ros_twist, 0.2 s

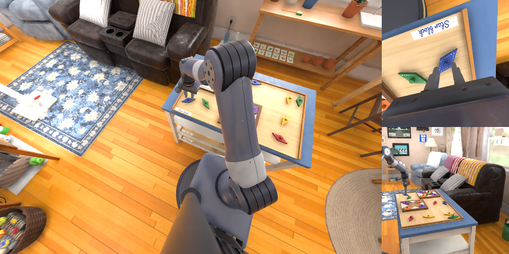R 437 395 48, 0 -1 -100, -1 100 -1, 31. Base. Head 25 66. Camera -5 180 693, 37 17 -91, 42 -91 0

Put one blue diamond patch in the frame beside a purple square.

twist: {linear: {x: -0.001, y: 0.008, z: -0.058}, angular: {x: 0.00, y: 0.00, z: 0.00}}
gripper: {position: 0.031}
cmd_vel: {linear: {x: 0.000, y: 0.000}, angular: {z: 0.00}}
head: {pan: 0.00, tilt: 0.00}
